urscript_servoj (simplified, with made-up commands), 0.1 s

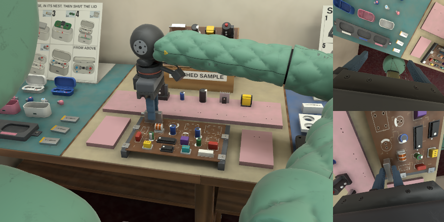R joints 89 36 -85 110 -90 94 -9, 711 -62 877, 0 0 -100, -99 12 0, 21. L joints 92 55 -65 112 102 -114 60, 679 294 1086, 0 0 -100, 0 -100 0, 110. Torso joints 508. Camera -57 -213 1350, 85 12 -52, 12 -99 -4
right: servoj([1.5537, 0.6314, -1.4838, 1.9253, -1.5658, 1.6444, -0.1580])
right: rq_move(207)
left: servoj([1.6114, 0.9528, -1.1310, 1.9477, 1.7725, -1.9956, 1.0433])
left: rq_move(0)
set_torso([0.508])

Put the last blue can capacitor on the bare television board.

right: servoj([1.5601, 0.6299, -1.4790, 1.9242, -1.5581, 1.6507, -0.1573])
